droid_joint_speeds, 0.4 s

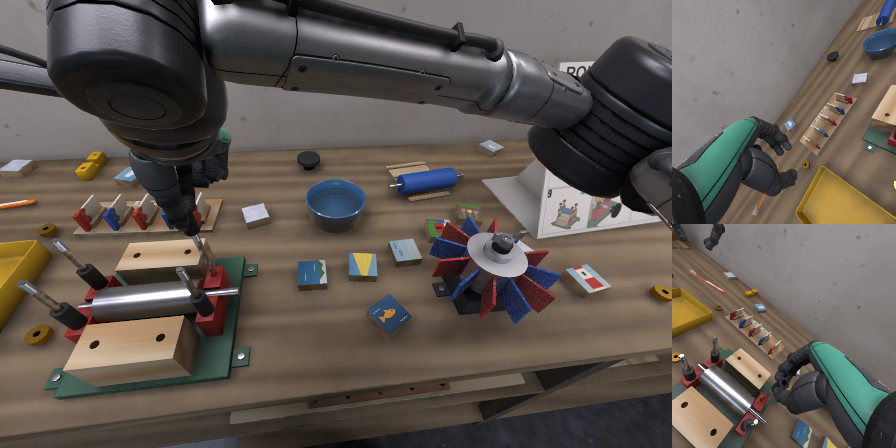R joints 106 14 -76 115 64 -90 89, 402 128 182, -2 19 -98, 98 22 3, 9, tips 15 35 124, 23 57 125, 7 61 125, -10 43 56, -22 42 51. L joints 74 77 -28 88 93 -92 -16, 498 449 242, -1 0 -100, -90 43 1, 28, tips 15 -26 124, 24 -68 125, 6 -69 126, -10 -40 66, -21 -39 60. Torso joints 204. Base. Head -7 36. Camera 162 -10 393, 69 -10 -71, -12 -99 2

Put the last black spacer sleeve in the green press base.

[-0.07, 0.01, -0.07, 0.03, -0.09, 0.04, 0.03, 1.00, 0.003, 0.003, 0.000, 0.002, 0.002, 0.001, 0.000, 0.000, 0.000, 0.000, 0.000, 0.000, 0.000, 0.000, 0.000, 0.00, 0.01, 0.00, 0.00, 0.01, 0.00, 0.00, 0.70, 0.000, 0.000, 0.000, 0.000, 0.000, 0.000, 0.000, 0.000, 0.000, 0.000, 0.000, 0.000, 0.000, 0.000, 0.000, 0.000, 0.000, 0.000, 0.000, 0.00, 0.00]
